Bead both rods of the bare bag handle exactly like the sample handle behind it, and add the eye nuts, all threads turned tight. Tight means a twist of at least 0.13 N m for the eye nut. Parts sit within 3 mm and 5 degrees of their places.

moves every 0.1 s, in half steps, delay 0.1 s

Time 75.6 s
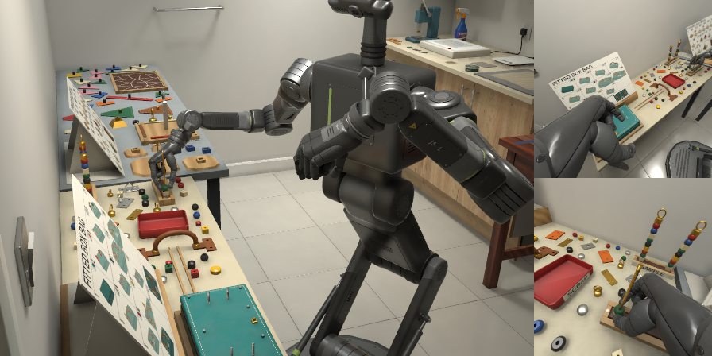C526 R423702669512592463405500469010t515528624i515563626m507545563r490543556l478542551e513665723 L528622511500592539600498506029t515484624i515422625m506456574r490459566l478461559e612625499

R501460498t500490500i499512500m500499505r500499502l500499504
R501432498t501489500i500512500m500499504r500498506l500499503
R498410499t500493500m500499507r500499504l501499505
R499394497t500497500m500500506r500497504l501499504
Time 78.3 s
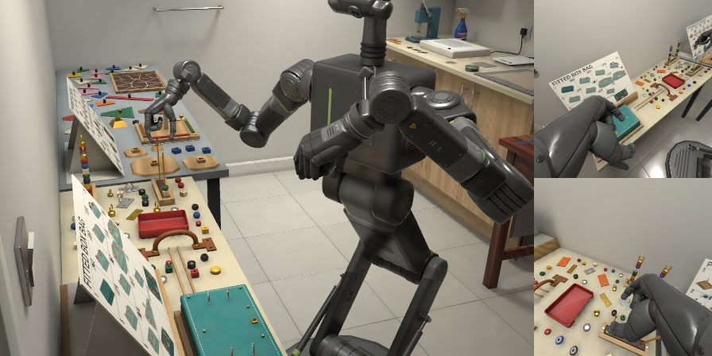C526 R423662669512592463405500469028t515516624i515577626m506543574r490540566l479539560e495670711 L527622511500592539600498506029t515484624i515422625m506456574r490459566l478461559e612625499

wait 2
R500500496
R493506480500502500500
R485516459500506500500
R471530430500510500500
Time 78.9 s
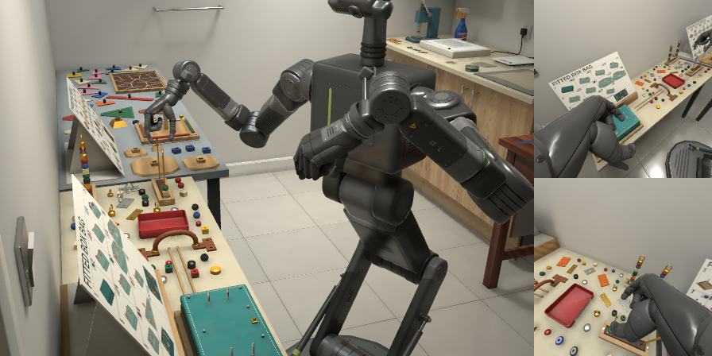C526 R423662668512592463405500469028t515516624i515577626m506543574r490540566l479539560e495670711 L527622511500592539600498506029t515484624i515422625m506456574r490459566l478461559e612625499

R463542405500512500500
R457550387500514500500
R453554381499516502500e463516449
R453554381499518502500
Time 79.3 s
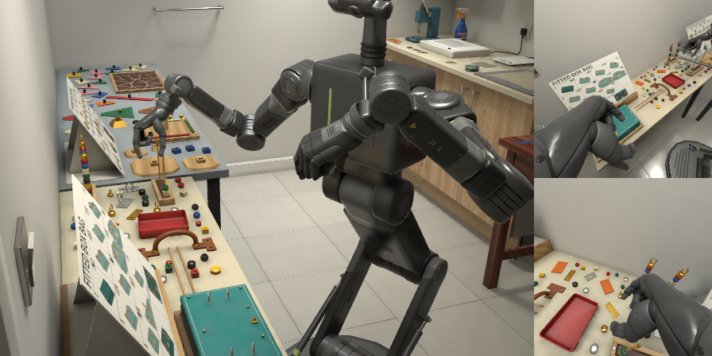C526 R416670651510592462403501476028t515516624i515577626m506543574r490540566l479539560e491671706 L527622511500592539600498506029t515484624i515422625m506456574r490459566l478461559e612625499

R453554378499518502500
R453554378501518503500
R453554378499516502500
R453554378500516500500
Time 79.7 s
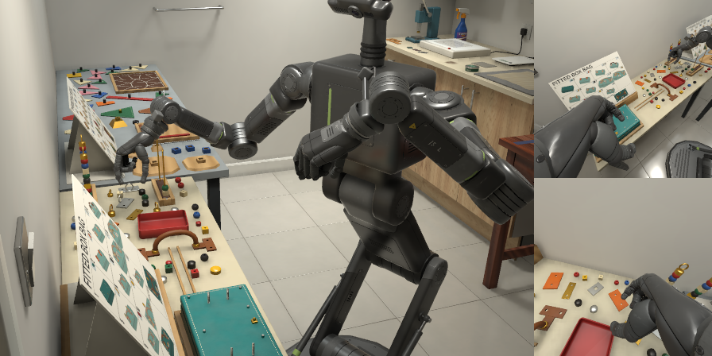C526 R405682625505592461401500489028t515516624i515577626m506543574r490540566l479539560e480675689 L527622511500592539600498506029t515484624i515422625m506456574r490459566l478461559e612625499

R453554378500518500500
R453554378499518502500
R454554379499518502500
R454552383499516502500
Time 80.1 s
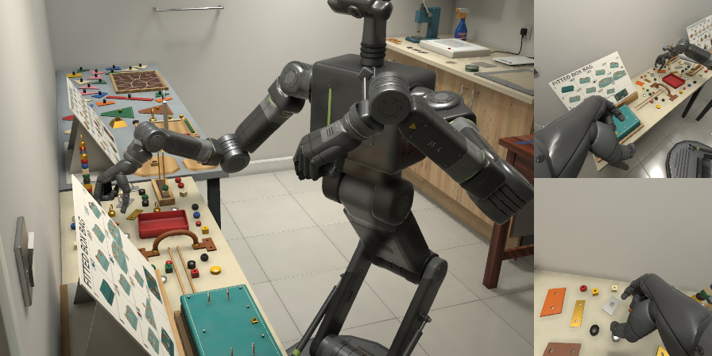C526 R396693601501592461400501500028t515516624i515577626m506543574r490540566l479539560e475677667 L527622511500592539600497506029t515484624i515422625m506456574r490459566l478461559e612625499

R459548391501516503500
R467536417501512503500
R479526440500508500500
R487512470500506500500
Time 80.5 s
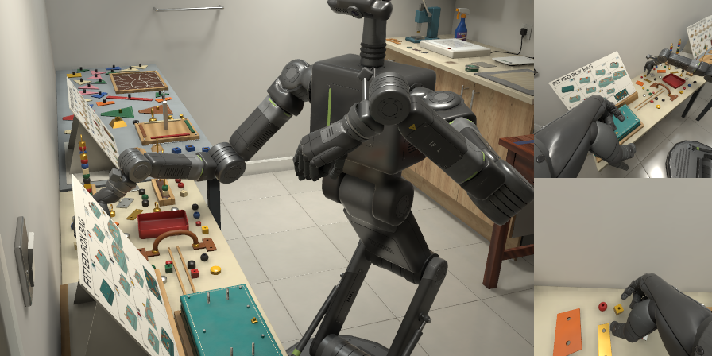C526 R388702583497592461400500508028t515516624i515577626m506543574r490540566l479539560e473675651 L527622511500592539600497506029t515484624i515422625m506456574r490459566l478461559e612625499

R496504491
hold
hold
hold
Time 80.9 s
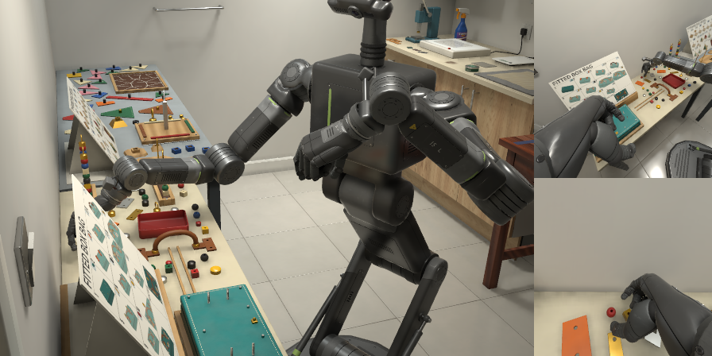C526 R387704579496592462401500511028t515516624i515577626m506543574r490540566l479539560e472673646 L527622511500592539600498506029t515484624i515422625m506456574r490459566l478461559e613625499

hold
hold
R501498503
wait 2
R501508498t500505500i500494500
R500520493
R501528487t500505500i500494500
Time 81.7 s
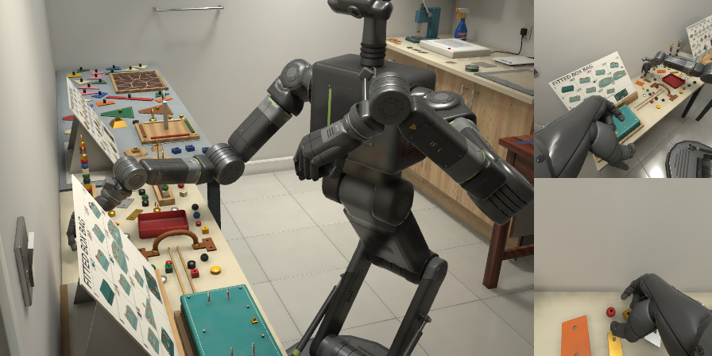C526 R387705578496592462401500511025t515519624i515574626m506543574r490540566l479539560e473674646 L527622511500592539600498506029t515484624i515422625m506456574r490459566l478461559e612625499

R499528486t500504500i499493500
R501524487t500504500i499493500
R501518491t500504500i500493500
R500508496t500505500i501492500
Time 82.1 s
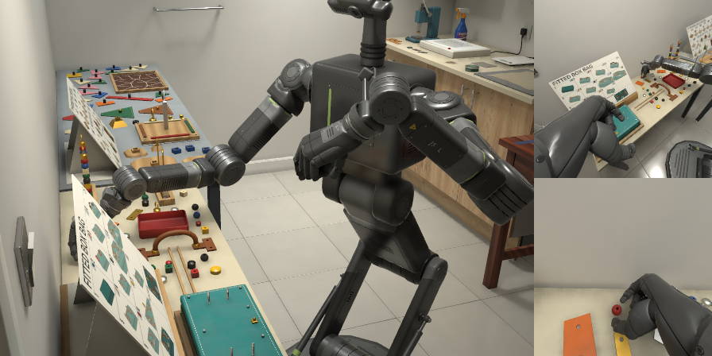C526 R386710576496592462401500511017t515523625i515567626m506543574r490540566l479539560e473673643 L527622511500592539600498506029t515484624i515422625m506456574r490459566l478461559e612625499

R500502500t500505500i501493500
R500500500t500505500i501493500
Rt500501500i500496499
Rt500506498i501492497m500500499r500501499l500500499
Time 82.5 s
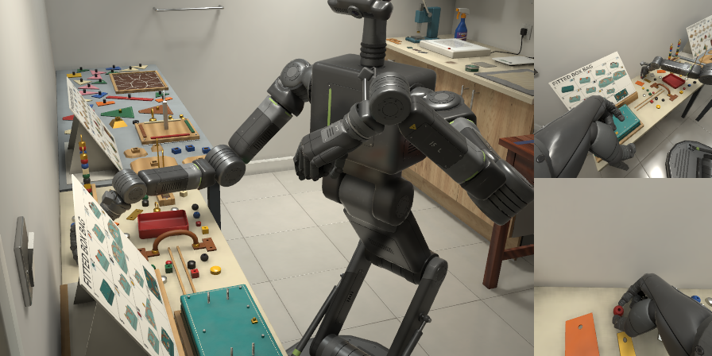C526 R386711575496592461401500511009t515527625i516560627m506543574r490540566l479539560e473673642 L527622511500592539600498506029t515484624i515422625m506456574r490459566l478461559e613625499

Rt501512496i502488495m500500497r500500497l500500497
R501498503t501516495i502486494l501500497
R502492504i502487495m500500497r500500497
R504476514i502486495m500500497r500500497l501501498
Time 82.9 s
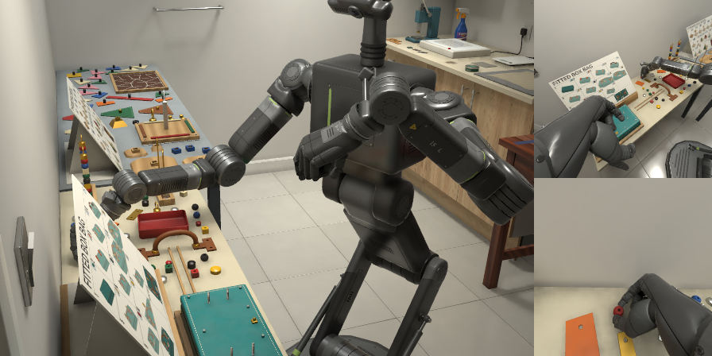C526 R386712575496592462401500511008t515528624i516558625m506544572r490540563l479539557e473673642 L527622511500592539600498506029t515484624i515422625m506456574r490459566l478461559e613625499

R506460526t501515496m500500497l501500498
R511450545m500500497r500500497l500500498
R519450559m500500497r500500497l500500498
R527450578500494500500
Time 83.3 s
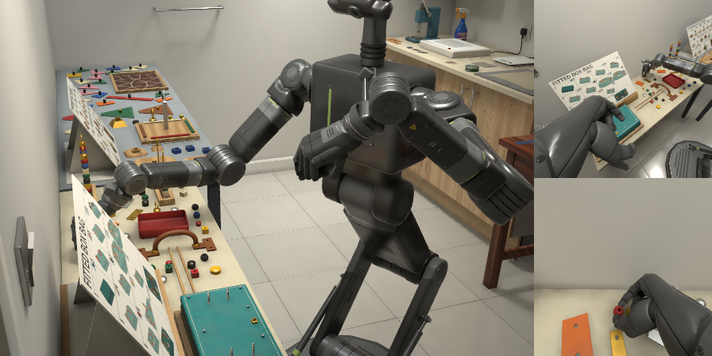C526 R387706579496592462401500511007t515528624i516558625m506544569r491540560l479539555e473674647 L527622511500592539600498506029t515484624i515422625m506456574r490459566l478461559e613625499

R531446590498490499500m500500497r499501498l500501498
R538440607498486499500
R543436617500484500500m500500497l500501498e510498619
R545434625500482500500m500501498r500501499e513488625
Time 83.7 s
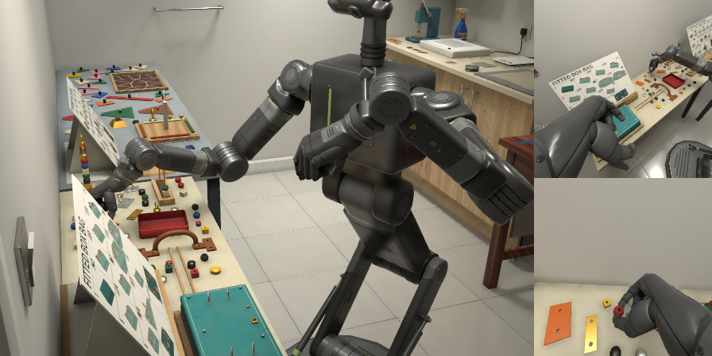C526 R393695596498592461400500506007t515528624i516558625m506544565r490540558l479540552e475678663 L527622511500592539600498506029t515484624i515422625m506456574r490459566l478461559e613625499

R547432626501480498500e518482621
R549430627499480497500
R548432625501480498500m500500499r500501499l500501500
R546432624500482500500
